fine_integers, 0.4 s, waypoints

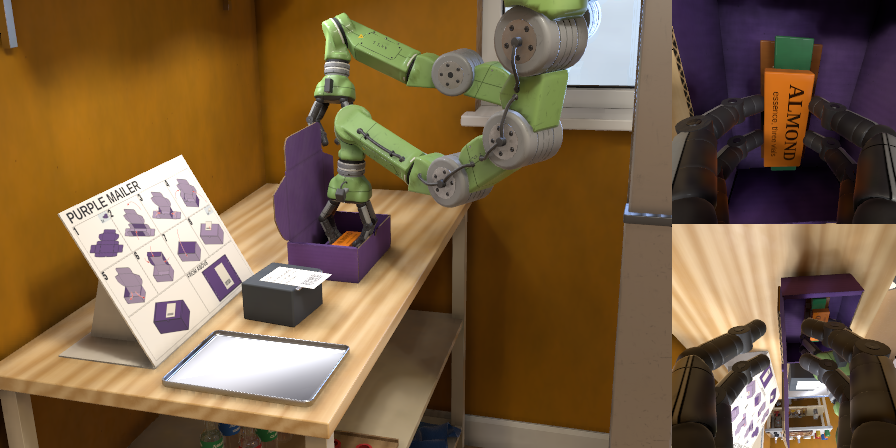R 607 -192 237, -1 34 -94, -100 1 2, 30, tips 18 -23 146, 18 23 146, -18 23 146, -18 -22 146. L 515 -33 53, 8 1 -100, 100 6 8, 35, tips 18 28 146, 18 -23 146, -18 -25 146, -18 26 146. Base. Camera -104 1612 656, 35 -89 -31, -93 -35 -4
60666,-19241,23720,-20206,20524,3776,3015,1840,-2290,14650,1842,2325,14644,-1842,2255,14631,-1842,-2228,14648,51509,-3339,5330,21207,22461,1001,3504,1846,2769,14560,1842,-2335,14555,-1842,-2491,14565,-1842,2582,14602,0,0,0

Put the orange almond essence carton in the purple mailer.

60681,-19252,23713,-20217,20535,3758,2966,1840,-2227,14673,1842,2382,14672,-1842,2246,14636,-1842,-2189,14659,51598,-3322,5312,21206,22457,998,3807,1846,2976,14567,1842,-2458,14571,-1842,-2614,14585,-1842,2790,14620,-3,-14,0
